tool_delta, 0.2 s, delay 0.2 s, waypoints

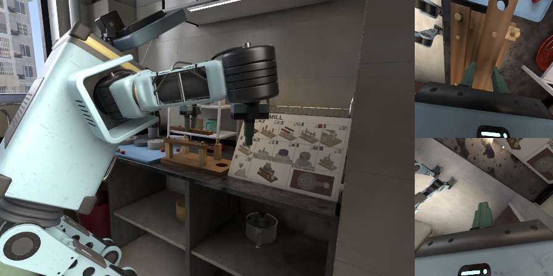R 134 162 773, 1 100 0, 99 -1 12, 0. L -82 194 1204, -2 100 -1, 58 2 81, 35. Base. Camera 363, 0 19 98, 100 -1 0

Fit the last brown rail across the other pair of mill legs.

R500500500500500500501 L474501499500499500490 B500500500
